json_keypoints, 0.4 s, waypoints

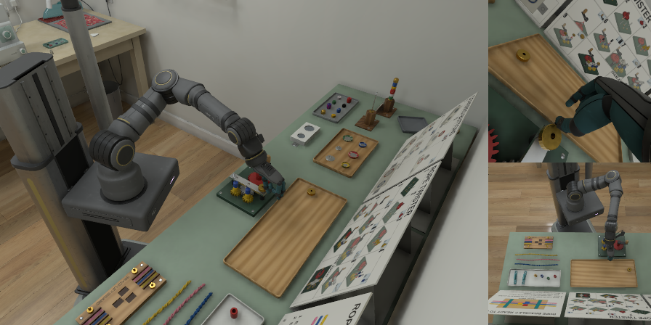R 541 33 64, 0 0 -100, 91 -42 0, 11, tips 14 26 103, 13 63 105, 5 36 62. Base. Camera 629 -724 826, -17 74 -65, 97 23 0
{"arm": {"points": [541.2, 32.5, 184.4, 527.2, 39.5, 64.4, 555.1, 26.6, 64.4], "thumb": [14.4, 26.2, 103.3], "index": [12.9, 62.9, 105.4], "middle": [4.8, 36.2, 61.9]}, "base": [0.0, 0.0, 0.000]}

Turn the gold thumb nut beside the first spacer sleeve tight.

{"arm": {"points": [521.3, 35.8, 184.1, 503.5, 44.4, 64.2, 539.1, 28.1, 64.1], "thumb": [9.3, 17.0, 104.4], "middle": [5.3, 36.0, 61.3]}, "base": [0.0, -0.1, 0.000]}
